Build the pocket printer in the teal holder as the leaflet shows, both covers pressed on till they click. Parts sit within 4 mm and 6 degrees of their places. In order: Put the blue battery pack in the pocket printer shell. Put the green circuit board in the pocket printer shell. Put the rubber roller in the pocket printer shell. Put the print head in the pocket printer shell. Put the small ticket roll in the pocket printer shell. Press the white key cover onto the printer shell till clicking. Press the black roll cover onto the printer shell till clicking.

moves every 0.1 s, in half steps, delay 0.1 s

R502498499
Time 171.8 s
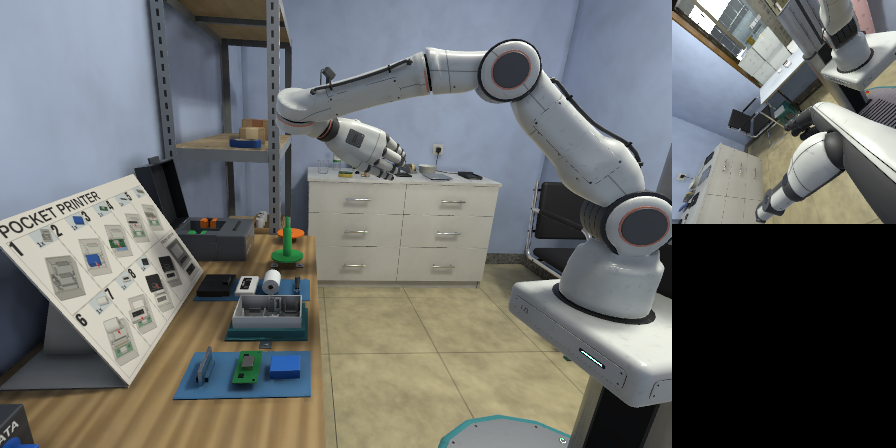C517 R528519500525526593590528468136t521485675i530648677m506649678r482650673l460647646e578477425

hold
Ri501500500m501500500r500485502l500497502
R504498500i503500500m502500500r501441491l502469509
Ri503500500m503500500r502417458l509424494
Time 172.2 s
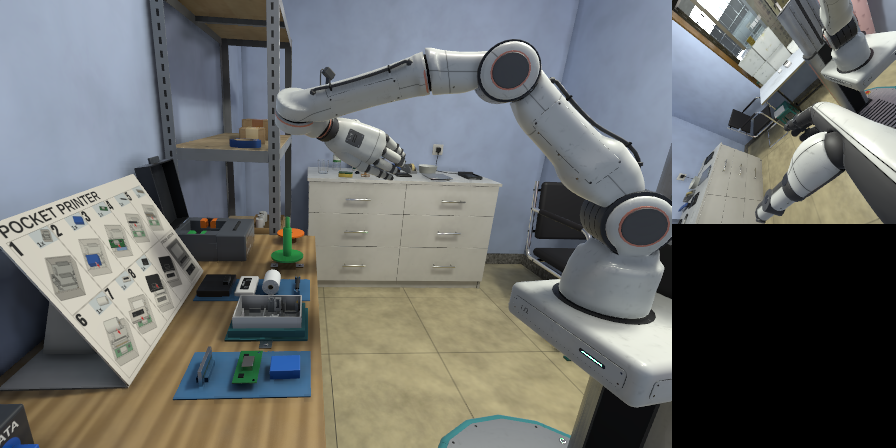C517 R528519500525526593590528468136t521485675i531648677m507649678r482625674l461637651e578477425

Rr503431425l510415454
Rr502470435l506447436
Rr501495467l501487452
Rr501500492l500501479
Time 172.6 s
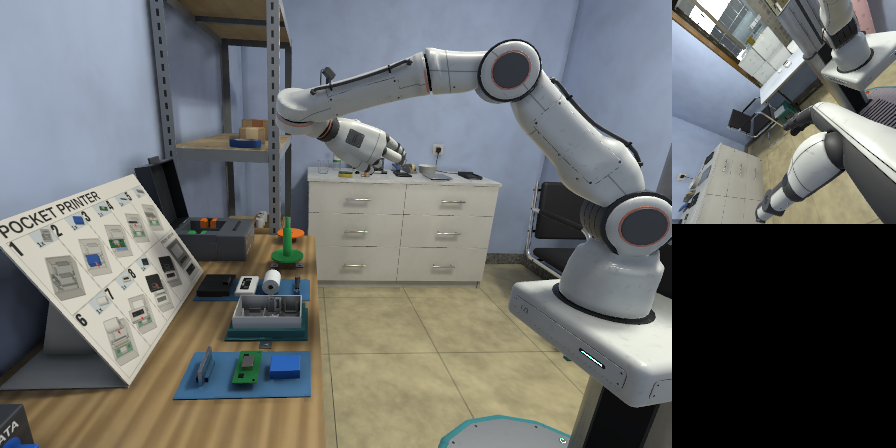C517 R528519500525526593590528468136t521484675i533648677m509649678r485557597l469554593e578477425

Ri501498501r501500497l501501493
R499500494497498499500t500506501i501491501m500494500l501501496
R493502488494494496500t500511502i500486501m500488500r500500499
R484504479489488494500t500512501i500488500m500488500
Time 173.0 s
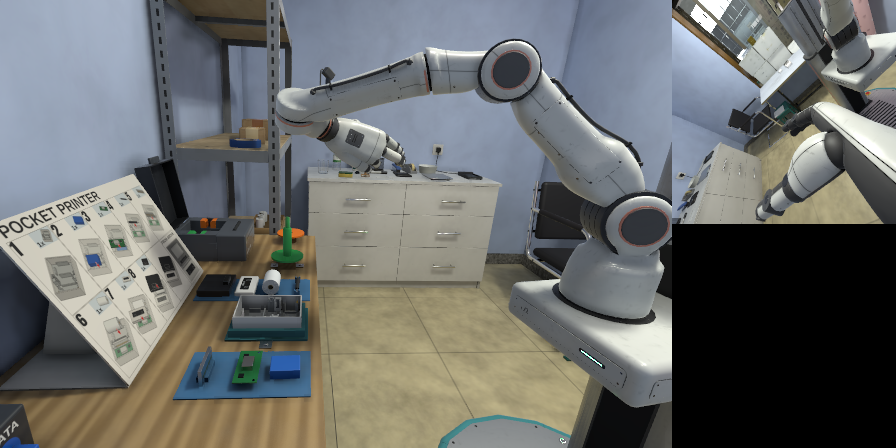C517 R527519498524528593591526469129t521490677i534638679m509643678r486557594l470556585e578477424

R476506471483482492500t500512500i500490499m500488500
R470506465481480491500t500510500i500489500m500488500
R468510462479478487500t500511500i500488500m500488500
R464512457478474485500t500511500i500487500m500488500
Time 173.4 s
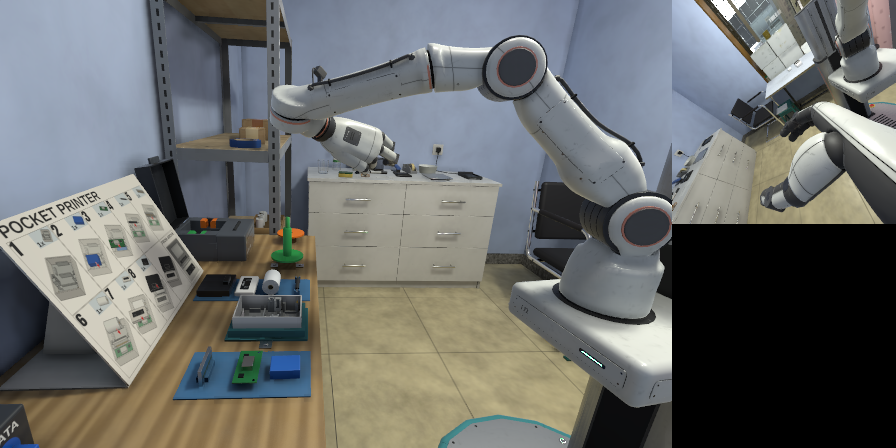C517 R519522491513539591597515480099t522505677i533624678m509627678r486557594l470556585e577477420

R465512454478474485500t500510500i500488500m500488500
R466512452477474486500t500510500i500488500m500488500
R467514453479474487500t500510500i500488500m500488500
R466512452479474487500t500510500i500495500m500488500
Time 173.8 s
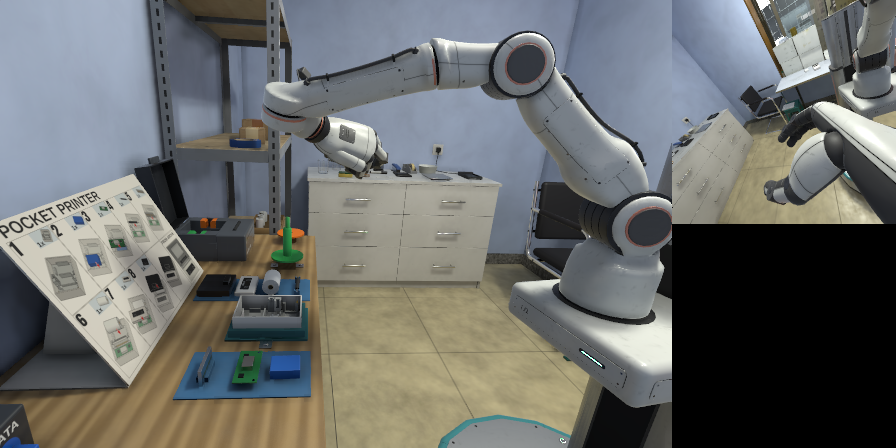C517 R511526481501553585600502498070t522518677i534608678m509611678r486557594l470556585e578476415

R467512449478474485500t500510500i500495500m500495500
R469512448478472485500t500509500m500495500
R470512446481472486500t501512498i499490499m500493498r500500498l501500498
R472512445481472486500t500501500i500499500m500498500r499500500l500500499
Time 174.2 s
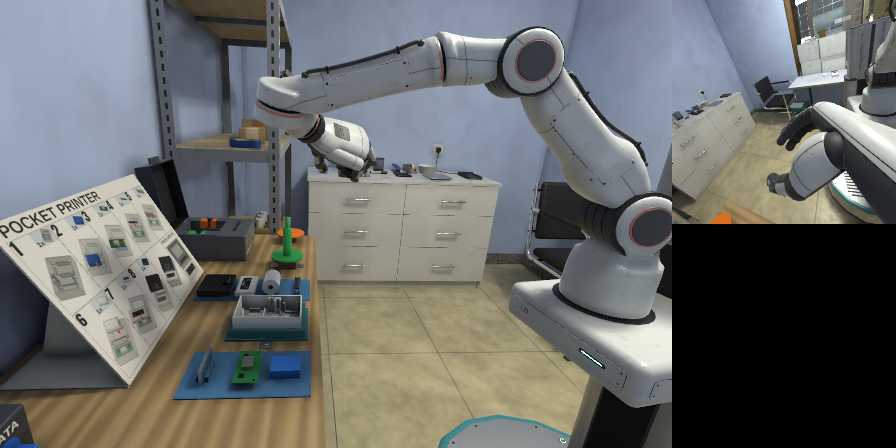C517 R502530469491566574598492519050t522531676i533601678m509602678r486557594l470556585e578475410

R473512442481472486500t500506499i500498499m500497499r500500499
R474512441481472486500t499497501i501504501m500502501r500500501
R475514439483472486500i500502500
R475514439483472486500
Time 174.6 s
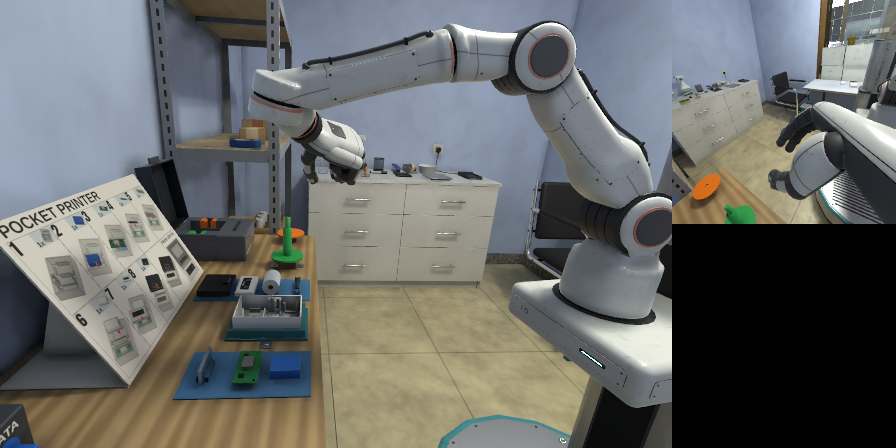C517 R496534455485577562590485540049t521531677i534602678m509602678r486557593l469556584e579474405

R476514436483470486500t500499500i500501500
R480512434483470486500
R482512434483472486500
R482512434483472486500
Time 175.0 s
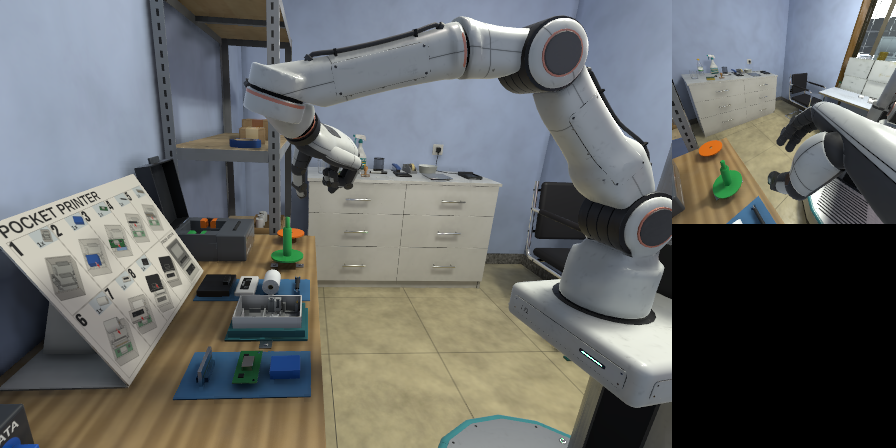C517 R490537440483586548577481561051t521530677i534603678m509602678r486557594l469556584e580474400

R484514433484470487500
R487514431484470487500
R489514429485470487500
R490514428485468487500
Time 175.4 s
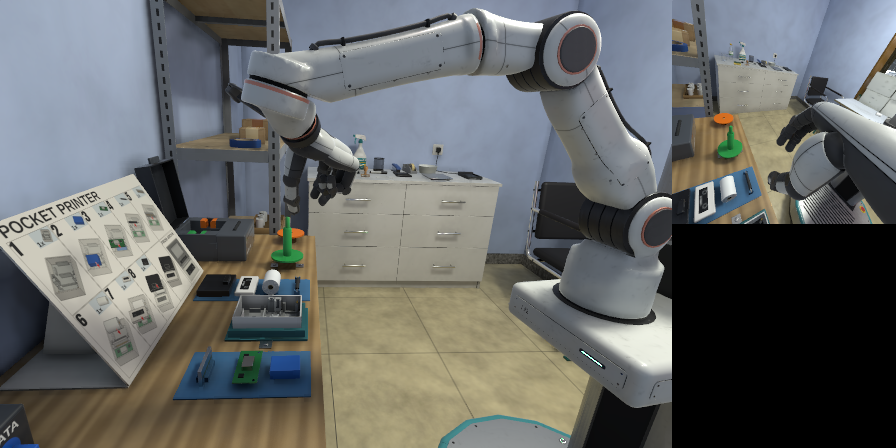C517 R487541423483592534559482578051t521530677i534603678m509602678r486557594l469556584e581474395

R492514427485468487500
R495512428485470487500
R496514425485470487500
R498514425485468487500
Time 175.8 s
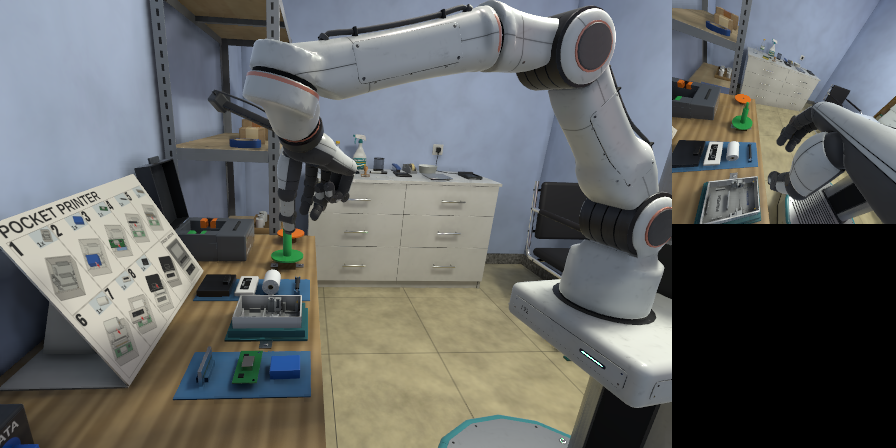C517 R485545406488597521537485592051t521530677i534603678m509602678r486557594l469556584e583473391

R501514423486468489500
R504514424488468488500
R506516423488468488500
R507516425488470488500
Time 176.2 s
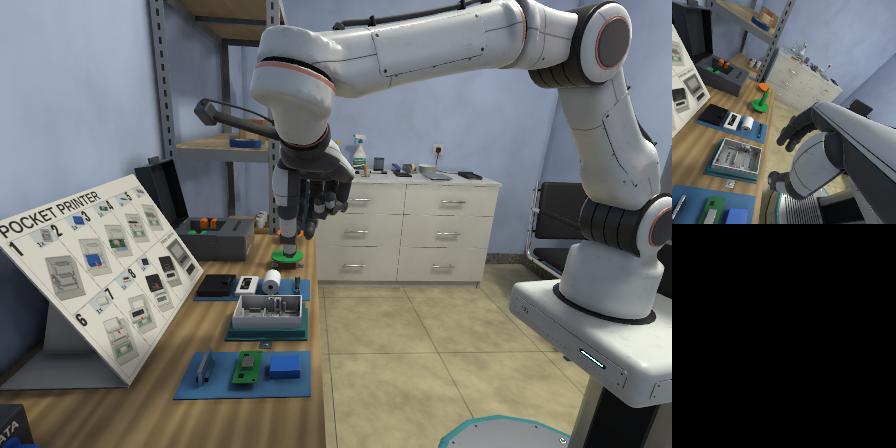C517 R486549388494599511512490599051t521530677i534603678m509602678r486557594l469556584e585473387

R508512433489472490500
R507510447491476493500
R506506463491482495500
R504504479495490498500
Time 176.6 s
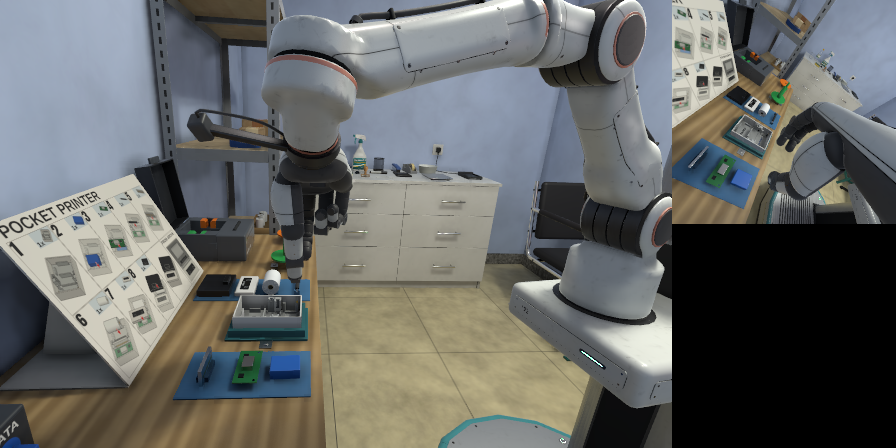C517 R487552375500600504494496600051t521530677i534603678m509602678r486557594l469556584e587472384

hold
hold
hold
R503498501
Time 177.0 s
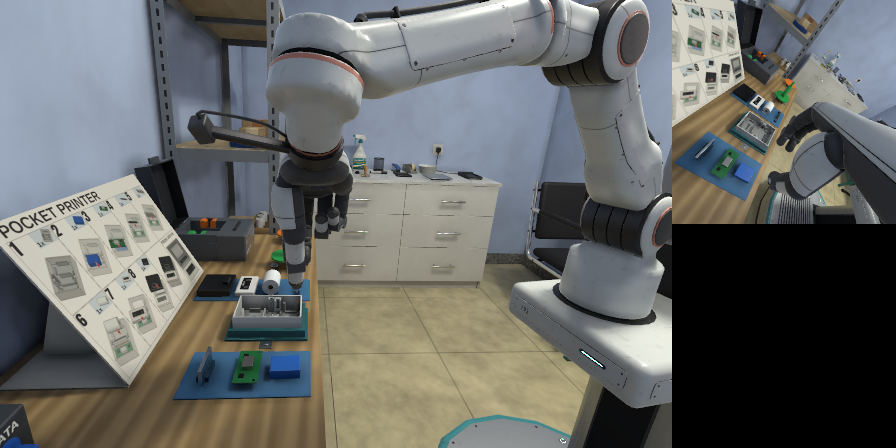C517 R487553374499600503492497600051t521530677i534603678m509602678r486557594l469556584e587472384

hold
R503496503
hold
R503496503
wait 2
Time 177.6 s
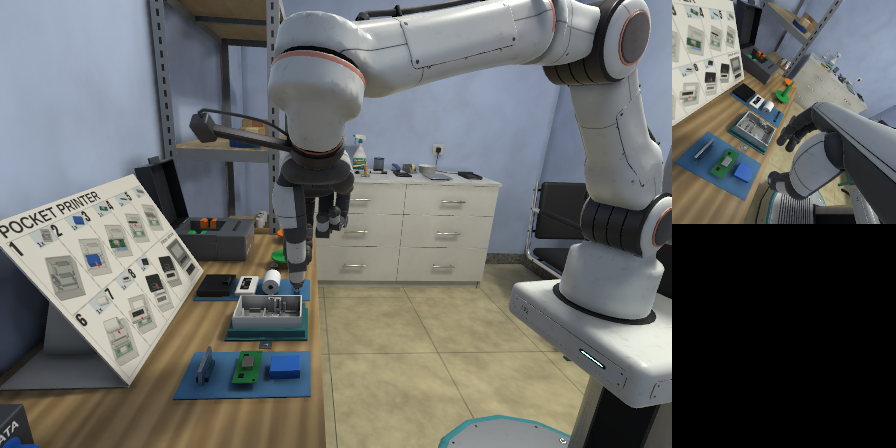C517 R488552374499600503492497600051t521530677i534603678m509602678r486557594l469556584e588472384

R501500502
R501506502e497510499
R501518502e497522499
R503530501e498534501
R503542501e498542501
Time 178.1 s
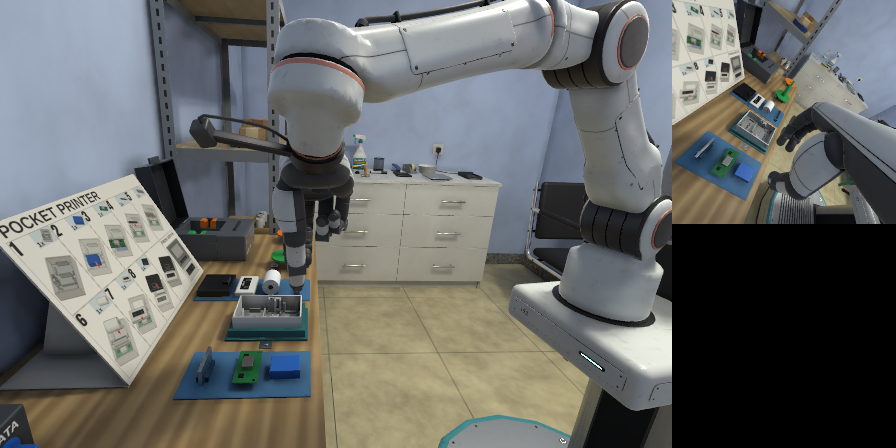C517 R488555374499600503492497600051t521530677i534603678m509602678r486557594l469556584e587476384

R503552501e497546499
R501548502e497544499
R502542504e498542501
R502538504e498542501
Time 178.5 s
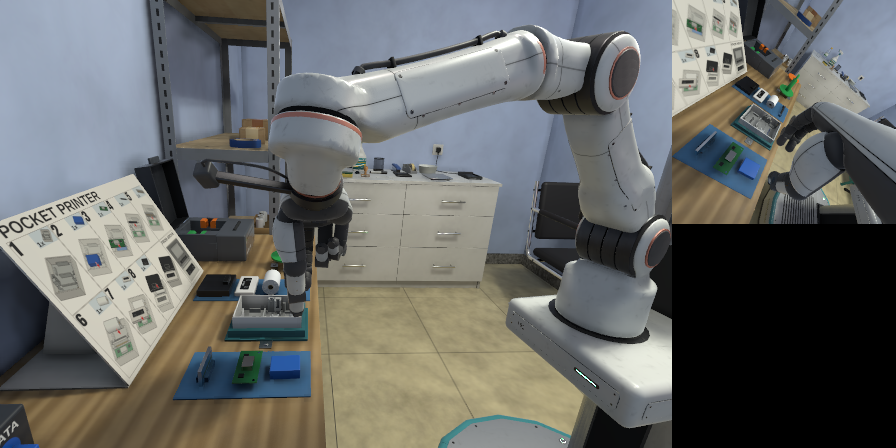C517 R488566374499600503492497600051t521530677i534603678m509602678r486557594l469556584e587485384

R503538501e498542501
R503538501e497542499
R501540502e497542499
R501538502e498542501
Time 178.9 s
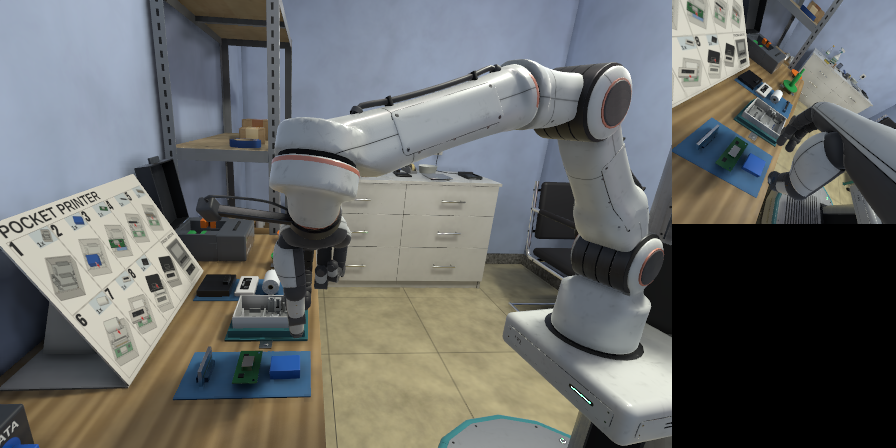C517 R488575374499600503492497600051t521530677i534603678m509602678r486557594l469556584e587494384

R501538502e498542501
R503538501e500542500
R503540501e498544501
R501534502e500542500
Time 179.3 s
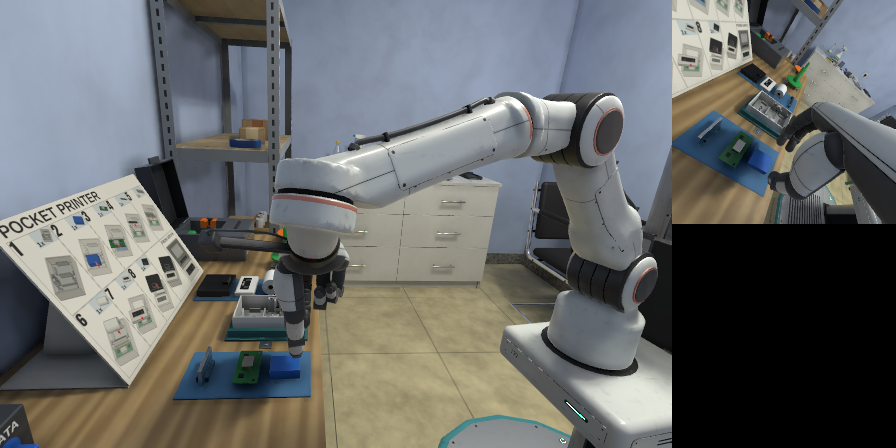C517 R488585374499600503492497600051t521530677i534603678m509602678r486557594l469556584e587504384

R501524502e500540500
R501512502e500524500
hold
hold
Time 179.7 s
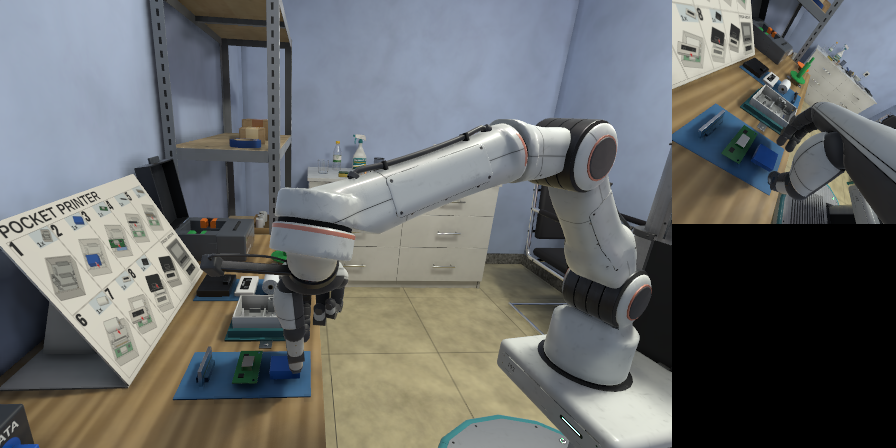C517 R488589374499600503492497600051t521530677i534603678m509602678r486557594l469556584e588509384

hold
hold
hold
R495506504
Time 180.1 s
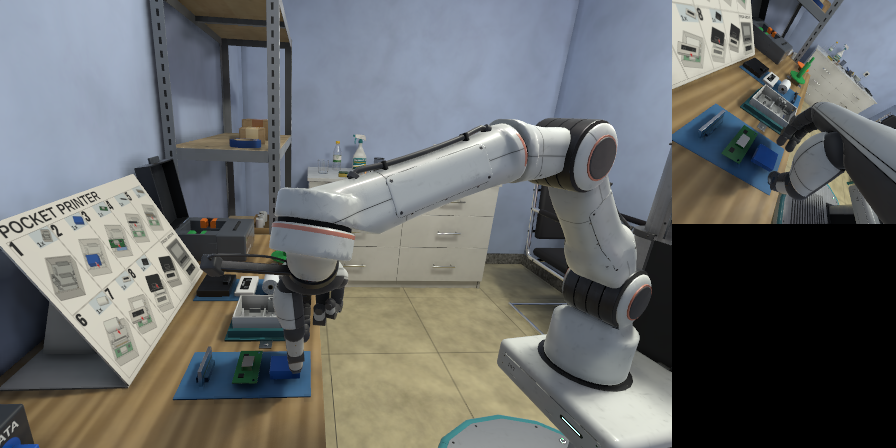C517 R488589374499600503492497600051t521530677i534603678m509602678r486557594l469556584e588509384

R488514507499500498500
R482522508499498498500
R480524509
R485522506
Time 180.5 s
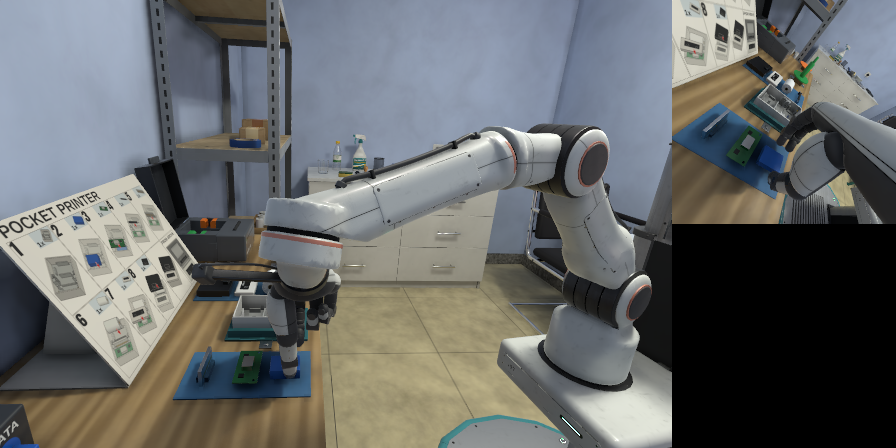C517 R484594375500600503491497600051t521530677i534603678m509602678r486557594l469556584e584512383

R495520504
R499512503
R501508502
hold
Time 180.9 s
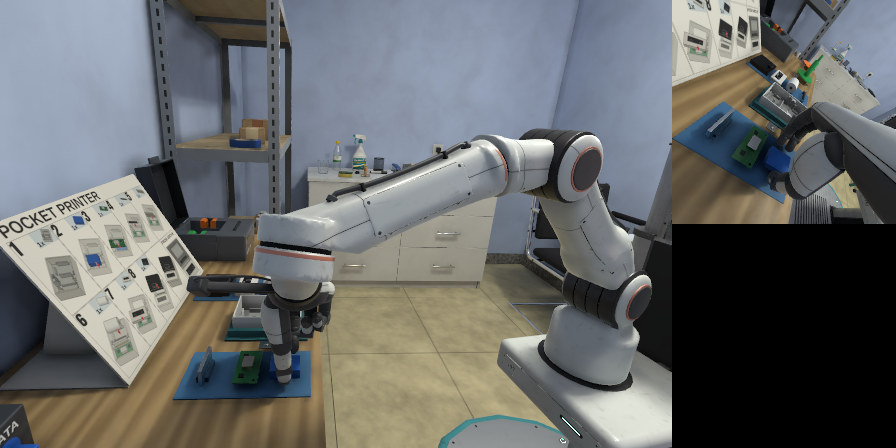C517 R483597376500600503491497600051t521530677i534603678m509602678r486557594l469556584e583513383

hold
hold
R501502502t500503500i500497500m500497500
R500504500t500506500i500495500m500495500
Ri500495500
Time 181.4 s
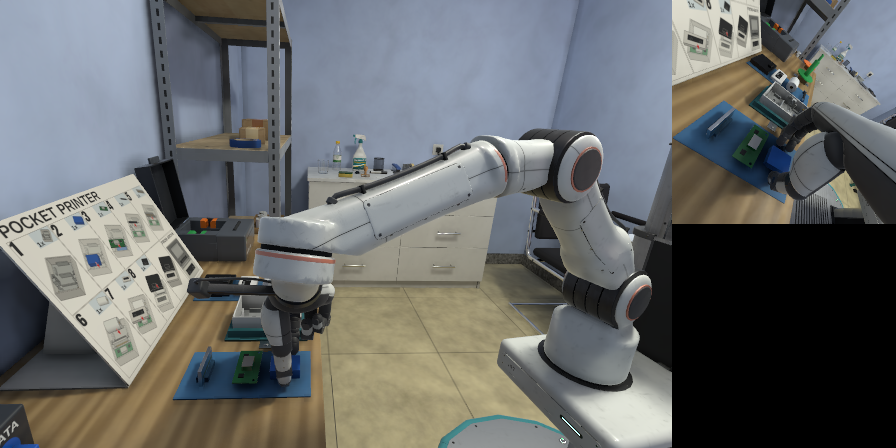C517 R483598376500600503491497600048t521532677i534601678m509600678r486557594l469556584e583513383

Rt500505500i500495500m500495500
Rt500504500i500495500m500495500
Rt500504500i500495500m500495500
Rt500499500i500498500m501500500
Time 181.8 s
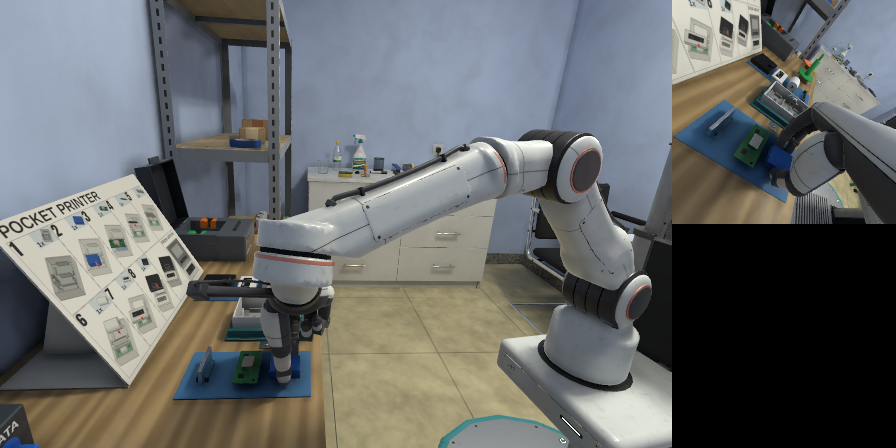C517 R483598375500600503491497600037t521537677i534595678m509595678r486557594l469556584e583513383

Rt500504499m500499499r500500499l501500500
Rt501509498i499498499m500497499r500501497l501500497
Rt501512497i499496498m500495498r500500496l501501496
Rt501510498r500500496
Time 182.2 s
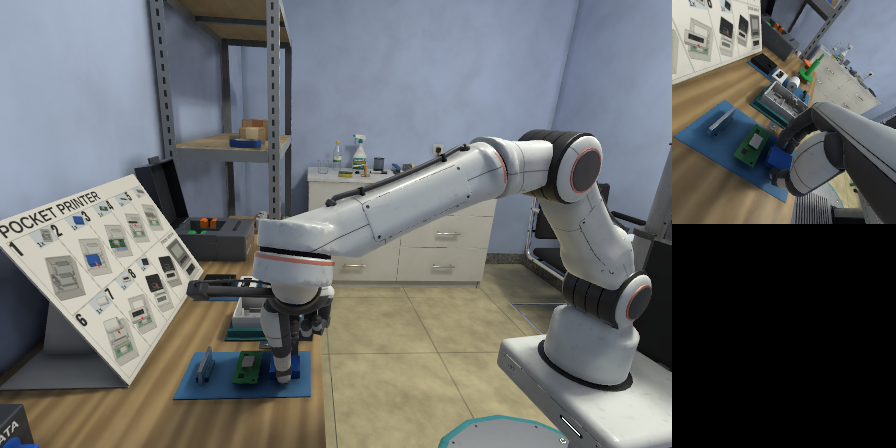C517 R483598375500600503491497600036t522538677i533594678m509595678r486557592l470556583e583513383

Rt500510498i500494499m500494498r500500496l501501496
Rr500500496
R502498504r500501496l500501497
Rt501510498i499495499r500501496l500501497
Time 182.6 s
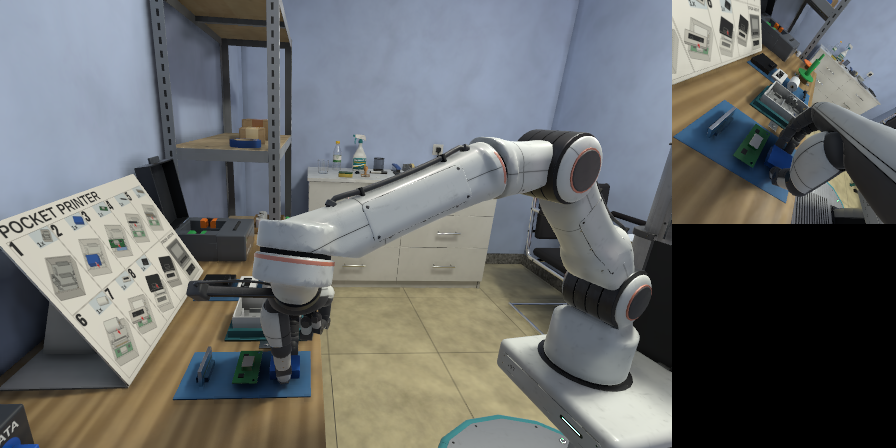C517 R483598375500600503491497600035t521538676i534594678m509594678r486557586l470557578e583513383

R501498502
Rr499501496l500501497
hold
R503486501m499495499r500501497l500501497
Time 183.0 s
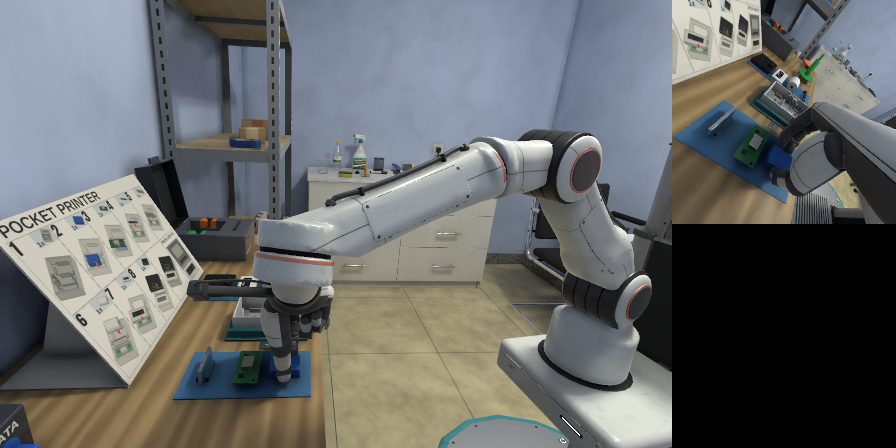C517 R483598376500600503491497600035t522538677i534594678m509594678r486558582l469559574e583513383

R503464501r500502498
R500440504498496501500
R498424512497488499500
R498432520496478495500
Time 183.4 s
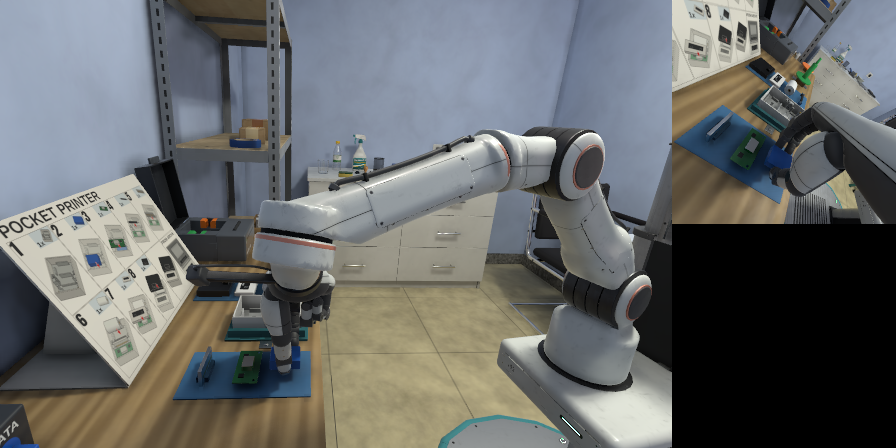C517 R483589376500600502489498599035t522538677i533594678m508594678r486560580l469559572e585510385

R498464529494470492500
R497494532494468492500
R497500532492466492500
R498496531493464494500
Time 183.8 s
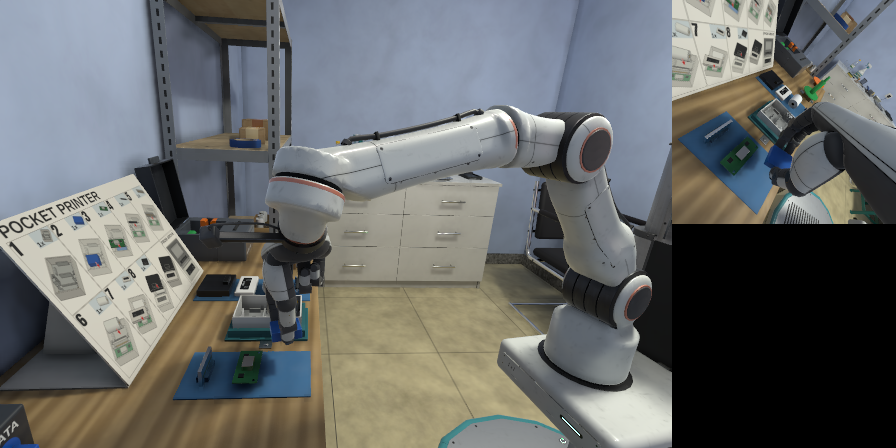C517 R482583381506600499467503594035t522538677i533594678m508594678r486560580l469559572e590505390

R497496532493464494500
R496498530493466494500
R496500530493466494500
R498498529491466495500
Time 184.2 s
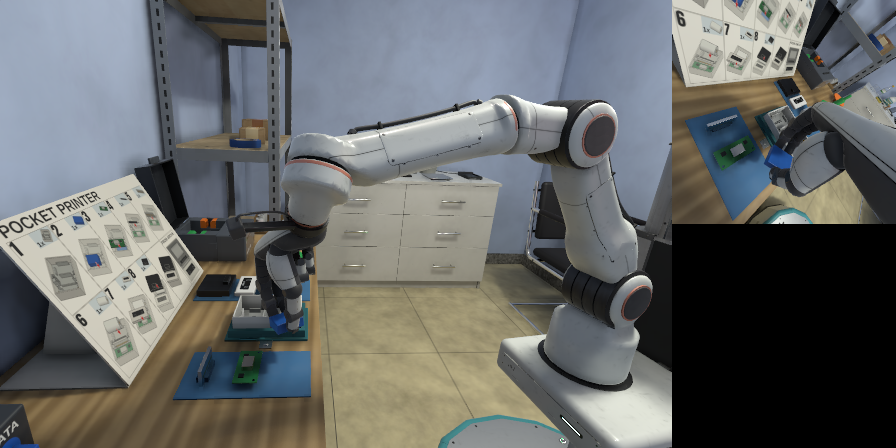C517 R481583388513599496443510582035t522538677i533594678m508594678r486560580l469559572e595501396

R498498531491466493500
R496496530492466492500
R496498530493466494500
R496498530493466494500
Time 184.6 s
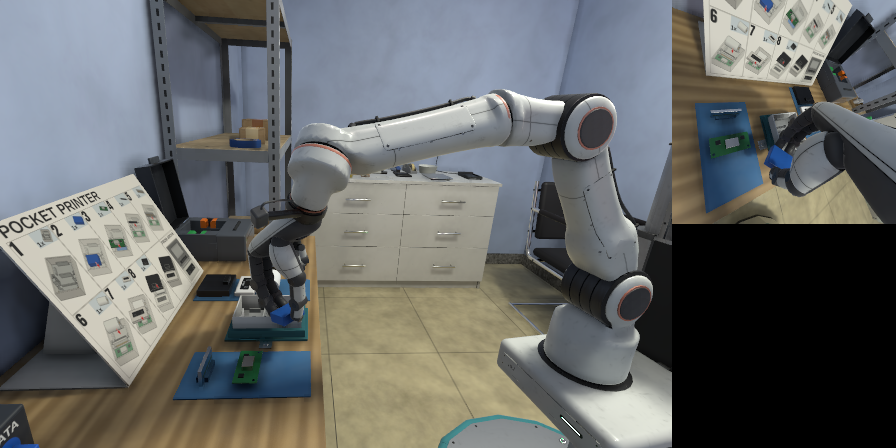C517 R480583394520598495425519563035t522538677i533594678m508594678r486560580l469559572e596499401

R498498529493466494500
R496498530493464494500
R498498529491464493500
R497498528491466493500
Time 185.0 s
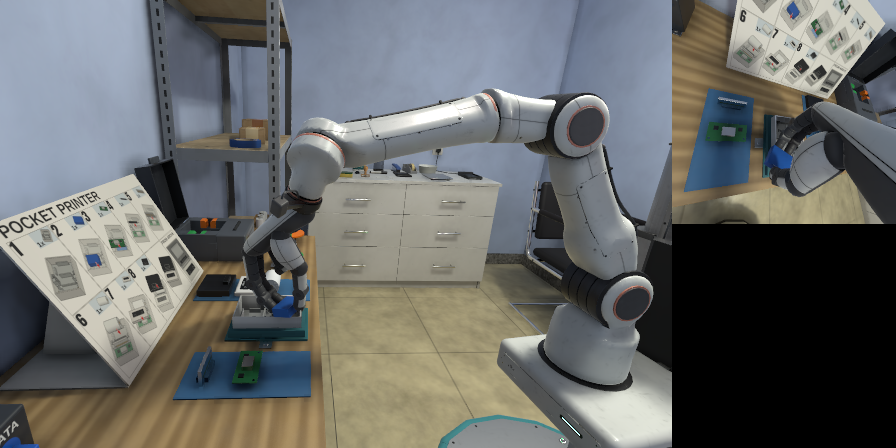C517 R480583401527596497412526539035t522538677i533594678m508594678r486560580l469559572e596499405

R497498528493468494500
R498498529493466494500
R498498529492466492500
R496498526492468492500
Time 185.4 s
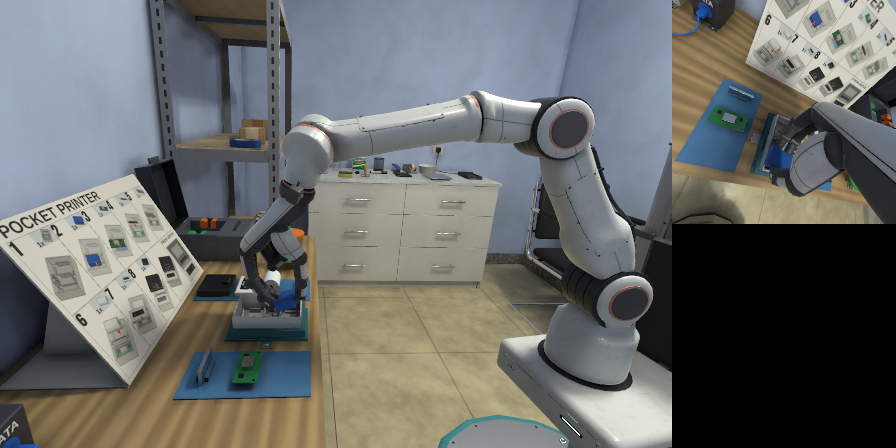C517 R479583407533594500406533513035t522538677i533594678m508594678r486560580l469559572e592501409

R498502520493474494500
R500510515497482497500
R502518510497490499500
R502516504
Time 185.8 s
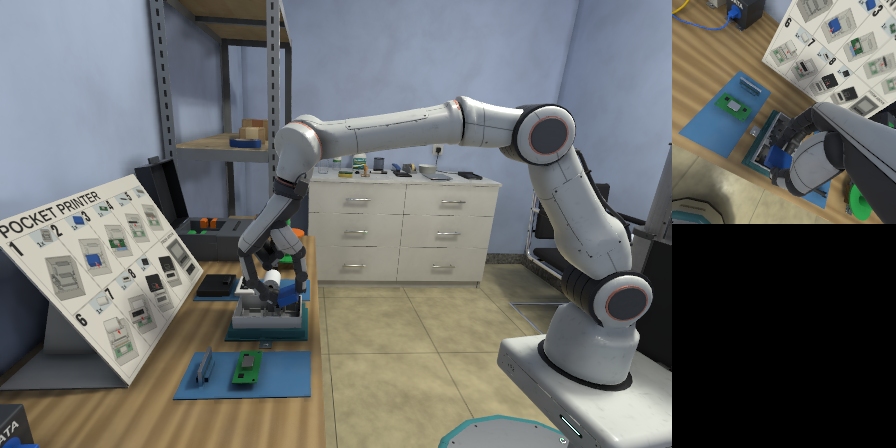C517 R478584411536593503407536496035t522538677i533594678m508594678r486560580l469559572e589504412

hold
R502500499
hold
hold
